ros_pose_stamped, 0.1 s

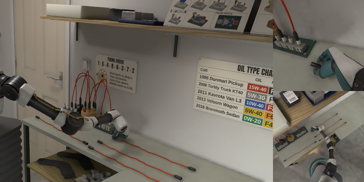R 518 -571 815, 26 53 -81, 90 -43 0, 15, tips 15 26 125, 15 68 126, 7 44 74, -10 40 66, -21 39 59. Base. Camera -1237 -1083 1595, 94 21 -25, 24 -97 6
pose: {position: {x: 0.5179, y: -0.5714, z: 0.8152}, orientation: {x: -0.804, y: -0.506, z: -0.264, w: 0.165}}
gripper: {position: 0.0147}
thumb: {thumb_x: 0.0152, thumb_y: 0.0259, thumb_z: 0.1249}
index: {index_x: 0.0150, index_y: 0.0676, index_z: 0.1258}
middle: {middle_x: 0.0066, middle_y: 0.0437, middle_z: 0.0745}
ring: {ring_x: -0.0096, ring_y: 0.0399, ring_z: 0.0657}
little: {little_x: -0.0214, little_y: 0.0392, little_z: 0.0595}
base: {forward: 0.0000, left: 0.0000, turn_left: 0.000}

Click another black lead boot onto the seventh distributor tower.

pose: {position: {x: 0.5170, y: -0.5714, z: 0.8123}, orientation: {x: -0.805, y: -0.506, z: -0.263, w: 0.165}}
gripper: {position: 0.0145}
thumb: {thumb_x: 0.0146, thumb_y: 0.0258, thumb_z: 0.1239}
index: {index_x: 0.0149, index_y: 0.0673, index_z: 0.1258}
middle: {middle_x: 0.0066, middle_y: 0.0438, middle_z: 0.0747}
little: {little_x: -0.0208, little_y: 0.0389, little_z: 0.0594}
base: {forward: 0.0001, left: 0.0001, turn_left: 0.000}
